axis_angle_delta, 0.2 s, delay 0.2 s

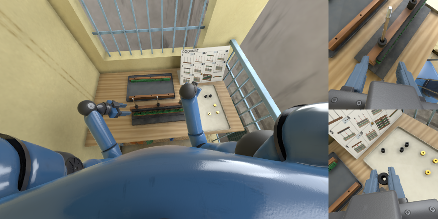R 511 -245 268, 56 -45 -70, -62 -79 0, 21. L 426 204 217, 29 -56 -77, -89 -46 0, 55. Base. Camera 92 -6 849, 44 -4 -90, -10 -100 0

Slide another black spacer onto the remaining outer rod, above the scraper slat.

right position: -3.2 7.4 4.4; rotation: 0.05 0.08 1.00 6.9; gripper: 0.0
base: 0.0 0.0 0.0
